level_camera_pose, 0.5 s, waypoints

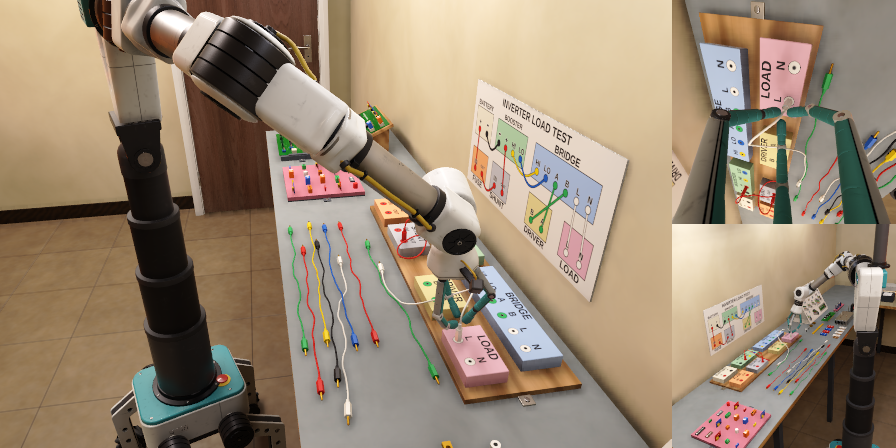R 220 616 763, 20 96 19, -96 15 25, 12, tips 0 -12 196, 9 6 196, -13 3 198. Base. Camera 703, -1 47 88, 100 2 0
R555654441520596519404515525012t500500500i500500500m500500500 B500500500

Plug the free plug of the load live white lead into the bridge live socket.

R545634461515597517422501562024t500494503i506502503m497506502
